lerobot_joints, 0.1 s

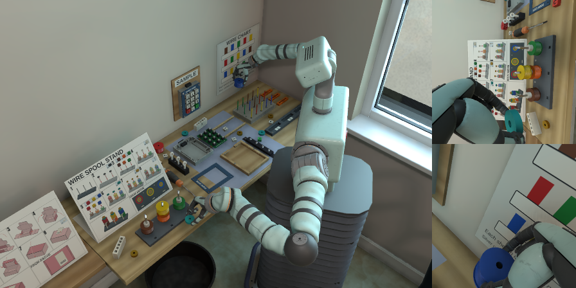R joints 7 89 -23 73 128 -38 3, 440 -610 148, 10 28 -95, 95 -31 1, 29, tips 13 10 104, 13 67 105, 5 37 55. L joints -23 89 15 136 60 -47 7, 390 372 233, 46 39 -80, -64 76 0, 17, tips 12 -18 105, 13 -60 105, 6 -37 56. Torso joints 288. Base. Camera 62 1279 1441, 19 -72 -67, -97 -26 0
{"right_j1.pos": 6.8, "right_j2.pos": 88.8, "right_j3.pos": -22.7, "right_j4.pos": 73.0, "right_j5.pos": 128.0, "right_j6.pos": -37.9, "right_j7.pos": 2.8, "right_grip.pos": 36, "right_thumb_x.pos": 12.8, "right_thumb_y.pos": 10.2, "right_thumb_z.pos": 104.4, "right_index_x.pos": 12.6, "right_index_y.pos": 67.2, "right_index_z.pos": 105.5, "right_middle_x.pos": 5.1, "right_middle_y.pos": 36.9, "right_middle_z.pos": 55.2, "left_j1.pos": -23.0, "left_j2.pos": 89.0, "left_j3.pos": 15.4, "left_j4.pos": 136.1, "left_j5.pos": 60.4, "left_j6.pos": -47.0, "left_j7.pos": 7.5, "left_grip.pos": 22, "left_thumb_x.pos": 12.4, "left_thumb_y.pos": -18.2, "left_thumb_z.pos": 105.1, "left_index_x.pos": 12.5, "left_index_y.pos": -59.7, "left_index_z.pos": 105.5, "left_middle_x.pos": 5.6, "left_middle_y.pos": -36.7, "left_middle_z.pos": 56.0, "t1.pos": 288.3, "forward.pos": 0.0, "left.pos": 0.0, "turn_left.pos": 0.0}

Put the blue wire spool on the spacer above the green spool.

{"right_j1.pos": 6.1, "right_j2.pos": 94.5, "right_j3.pos": -24.8, "right_j4.pos": 84.5, "right_j5.pos": 123.2, "right_j6.pos": -32.7, "right_j7.pos": 11.3, "right_grip.pos": 18, "right_thumb_x.pos": 13.7, "right_thumb_y.pos": 22.0, "right_thumb_z.pos": 103.3, "right_index_x.pos": 13.5, "right_index_y.pos": 55.8, "right_index_z.pos": 104.3, "right_middle_x.pos": 5.0, "right_middle_y.pos": 36.9, "right_middle_z.pos": 53.2, "left_j1.pos": -23.0, "left_j2.pos": 89.0, "left_j3.pos": 15.4, "left_j4.pos": 136.1, "left_j5.pos": 60.4, "left_j6.pos": -47.0, "left_j7.pos": 7.4, "left_grip.pos": 3, "left_thumb_x.pos": 13.0, "left_thumb_y.pos": -24.3, "left_thumb_z.pos": 104.3, "left_index_x.pos": 13.2, "left_index_y.pos": -53.3, "left_index_z.pos": 104.3, "left_middle_x.pos": 5.6, "left_middle_y.pos": -36.7, "left_middle_z.pos": 56.1, "t1.pos": 288.3, "forward.pos": 0.0, "left.pos": 0.0, "turn_left.pos": 0.0}
